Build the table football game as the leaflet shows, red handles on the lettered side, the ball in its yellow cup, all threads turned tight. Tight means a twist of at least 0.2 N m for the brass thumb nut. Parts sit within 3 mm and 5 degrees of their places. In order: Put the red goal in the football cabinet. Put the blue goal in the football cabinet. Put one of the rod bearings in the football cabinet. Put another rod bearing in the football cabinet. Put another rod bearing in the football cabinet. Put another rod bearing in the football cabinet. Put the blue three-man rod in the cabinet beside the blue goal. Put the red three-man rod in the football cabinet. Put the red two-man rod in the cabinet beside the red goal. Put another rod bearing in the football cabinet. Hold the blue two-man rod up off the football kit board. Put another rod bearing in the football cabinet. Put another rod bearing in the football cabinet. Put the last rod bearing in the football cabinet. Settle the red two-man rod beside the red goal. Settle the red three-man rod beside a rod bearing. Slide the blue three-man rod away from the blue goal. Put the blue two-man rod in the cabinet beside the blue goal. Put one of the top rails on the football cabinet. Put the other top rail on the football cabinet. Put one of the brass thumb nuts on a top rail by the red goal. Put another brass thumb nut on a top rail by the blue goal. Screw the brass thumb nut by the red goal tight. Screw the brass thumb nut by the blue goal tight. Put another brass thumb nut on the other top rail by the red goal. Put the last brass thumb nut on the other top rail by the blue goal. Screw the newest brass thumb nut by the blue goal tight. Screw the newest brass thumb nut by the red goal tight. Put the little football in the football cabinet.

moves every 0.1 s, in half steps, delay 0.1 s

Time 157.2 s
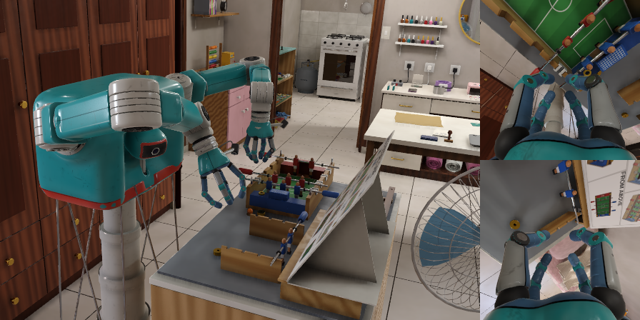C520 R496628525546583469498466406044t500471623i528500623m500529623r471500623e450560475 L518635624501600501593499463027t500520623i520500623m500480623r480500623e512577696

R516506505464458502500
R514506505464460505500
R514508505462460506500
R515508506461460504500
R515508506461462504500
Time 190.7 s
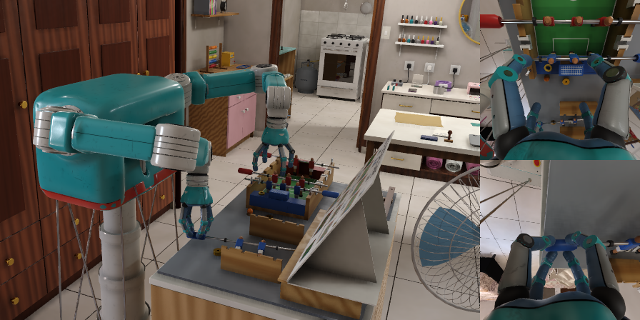C520 R473662545500595468556473421021t500481621i520500623m500516623r485500622e467585493 L529634605500600499592500539105t500559623i559500623m500441623r441500623e522580678

R500492503481500502500
R498494501
hold
hold
R484476505498500501500 L494488482500508500500t500492500i491500500m500509500r508500500
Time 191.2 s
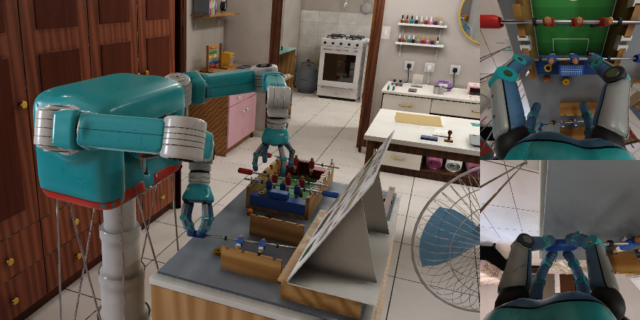C520 R474661545498590457556466425021t500481621i520500623m500516623r485500622e470583502 L529634605500600499592500539105t500559623i559500623m500441623r441500623e522580678

R469454506496502501500 L490480460500518500500t500488500i487500500m500512500r511500500
R468448481491508502500 L484482432500530500500i487500500m500512500r511500500
R474454452488512504500 L478490411500540500500t500494500i488500500m500512500r511500500
R480470430490514503500 L477494400500544500500t500497500i488500500m500512500r512500500
R483484418492514503500 L477494400500544500500t500496500i488500500m500512500r512500500
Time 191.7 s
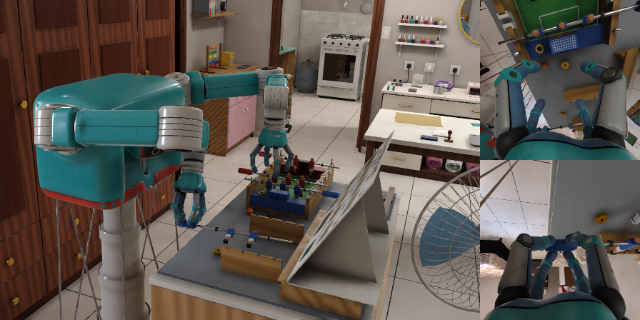C520 R467651539493587452553462424021t500481621i520500623m500516623r485500622e468577499 L525631589499600500599501514079t500547623i544500623m500455623r454500623e526580664

R482492413496514501500 L475494401499544498500t500494500i488500500m500512500r512500500
R482496416497512500500 L475494401499544498500t500491500i488500500m500512500r512500500
R485496431500508500500 L475498401500544500500t500488500i488500500m500512500r512500500
R490496450500506500500 L477498400500546500500t500488500i489500500m500511500r512500500
R494498475 L477498402499544498500t500487500i495500500m500505500r506500500
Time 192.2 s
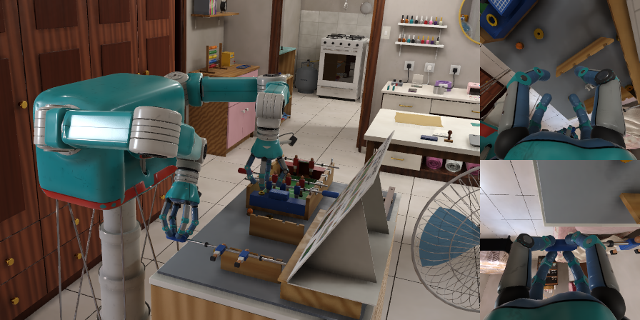C520 R463649518487586451545461420021t500481621i520500623m500516623r485500622e458574480 L519631562499600501596501473050t500535624i527500623m500472623r471500624e526581637

L477500402499544498500t500488500i496500500m500504500r506500500
R498496501497500500500 L475500401499544498500t500495499i493500498m500508498r508500498
L477504402499542498500t500497500i498500500m500502500r502500500
L478518414499530498500t500498500
L483534430t500498500
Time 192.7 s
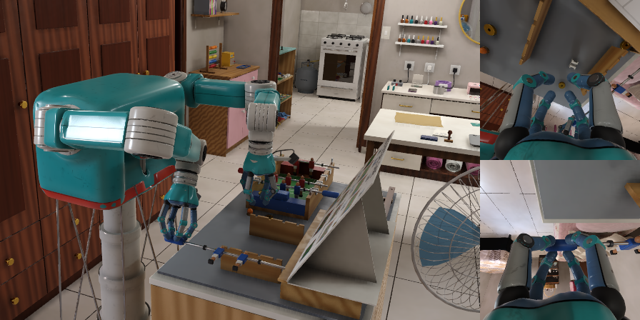C520 R463649516487586450544460420021t500481621i520500623m500516623r485500622e457574478 L513632535500600501578500438030t500524623i520500623m500480623r480500623e516582610

L490548457498492501500r499500500
L496558481498476501500
L496564495499466498500
L497566500499462498500
L497566502499462498500
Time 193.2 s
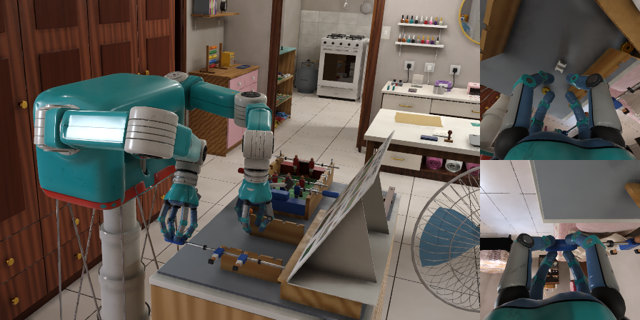C520 R463649516487586450544460420021t500481621i520500623m500516623r485500622e457574478 L511648527500600501587500451030t500522623i521500623m500479623r478500623e508589599

L498564501499464498500
Rt500521488i462501471m500464470 L498552501500470500500
L498538501500478500500
L498520501500488500500
hold
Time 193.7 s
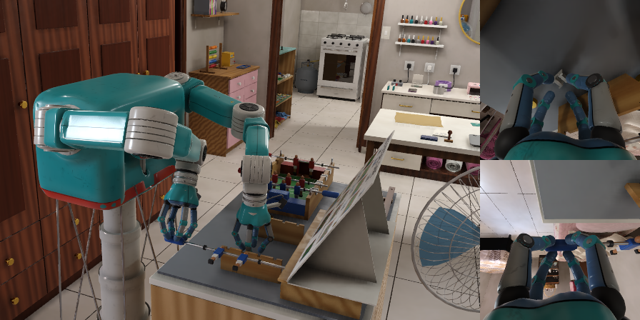C520 R463649516487586450544460420021t500481621i520500623m500516623r485500622e457574478 L511662527500600500597500476030t500522623i521500623m500479623r478500623e507598599

hold
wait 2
L499506498499498498500
L498514497
L496520498
L497516500t500496500i496500500m500504500r504500500
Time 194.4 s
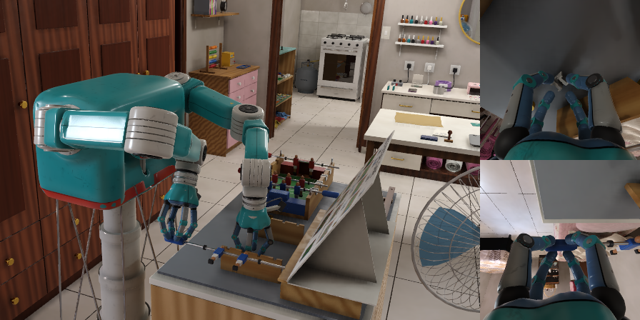C520 R463649516487586450544460420021t500481621i520500623m500516623r485500622e457574478 L511665527500600500597500478030t500522623i521500623m500479623r478500623e506599598

L498508501t500495500i495500500m500505500r505500500
Lt500495500m500505500r505500500
L498498501t500495500i495500500m500505500r505500500
Lt500495500i495500500m500505500r505500500
Lt500495500i495500500m500505500r505500500
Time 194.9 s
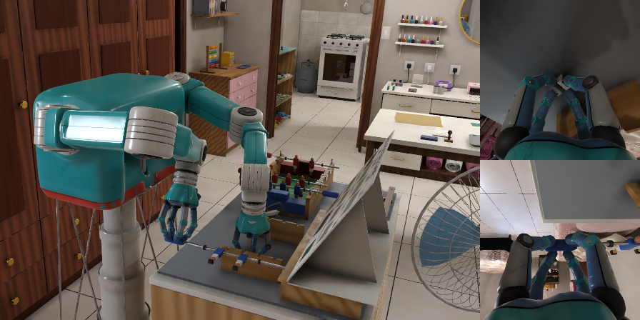C520 R463649516487586450544460420021t500481621i520500623m500516623r485500622e457574478 L511667526500600500597500478020t500516623i516500623m500483623r483500623e505601598

Lt500500499i499500500m500501500r505500500
Lt500498499i497500499m500503499r502500499
Lt500494497i492500496m500509496r507500496
Li491500496
L498494501
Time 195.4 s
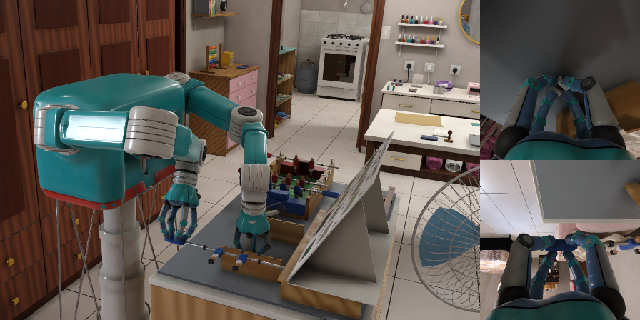C520 R463649516487586450544460420021t500481621i520500623m500516623r485500622e457574478 L511667527500600500597500478015t500514623i514500624m500486624r487500623e505601598

L498478501m500508496
L498458501
L498446501
L497442500
L498442501
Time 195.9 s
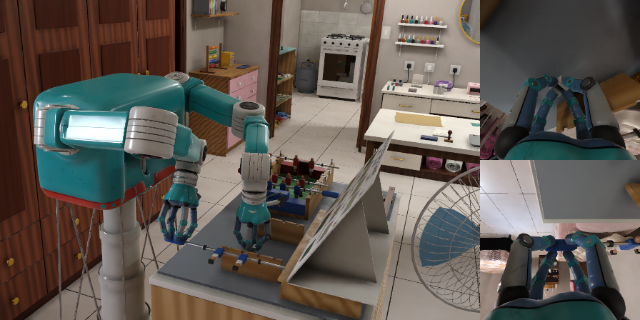C520 R463649516487586450544460420021t500481621i520500623m500516623r485500622e457574478 L511659527500600500597500478015t500514623i514500623m500486624r487500623e507597599

L498442501
L499444508500502500500
L500444517500504500500
L503452540503510500500
L507462565504516502500
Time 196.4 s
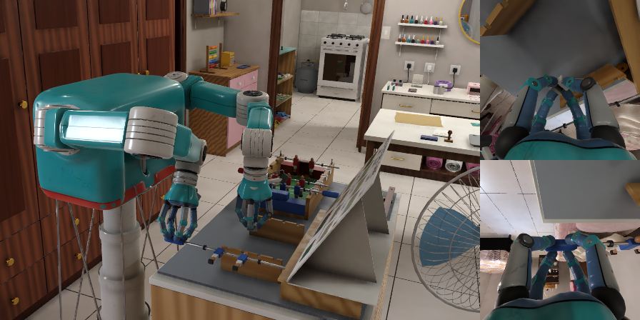C520 R463649516487586450544460420021t500481621i520500623m500516623r485500622e457574478 L511644529500600500597500475015t500514623i514500623m500486624r487500623e510589601

L509476588502524503500
L511490604504528505500
L511496612504528505500
L511494612504530505500
L510494610504530505500
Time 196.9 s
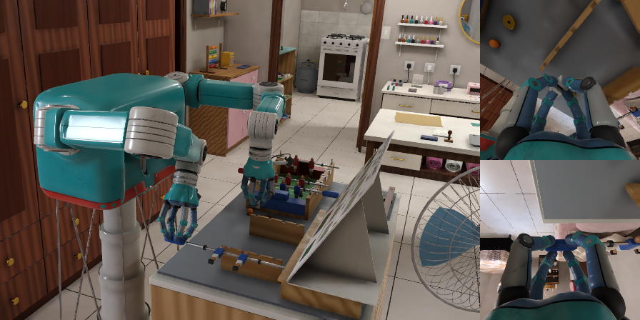C520 R463649516487586450544460420021t500481621i520500623m500516623r485500622e457574478 L515640555498600503589503454015t500514623i514500623m500486624r487500623e522586623

L510496610505530504500
L510496610504528505500
L510496610505528506500
L511498612504530505500
L510498610504530505500
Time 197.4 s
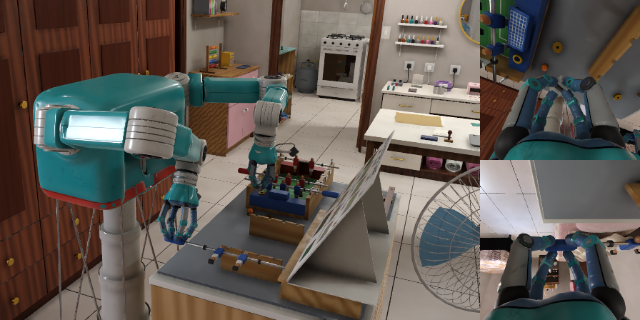C520 R463649516487586450544460420021t500481621i520500623m500516623r485500622e457574478 L518640585496600507572508431015t500514623i514500623m500486624r487500623e527585651

L510498610502528506500
L512498609503528508500
L513500610502530506500
L510500610502530506500
L510500610502528506500
